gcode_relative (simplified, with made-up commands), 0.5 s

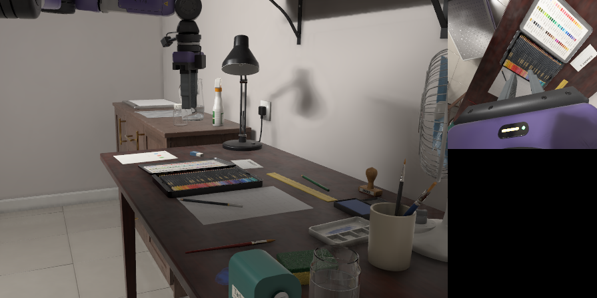R 406 524 244, 0 1 -100, -3 100 1, 30. Camera 963 -590 375, -37 91 -21, 93 38 0

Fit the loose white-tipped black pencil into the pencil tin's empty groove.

G91 G1 X67.8 Y-67.4 Z-102.4 A-0.2 B-0.2 C1.4 S29.7
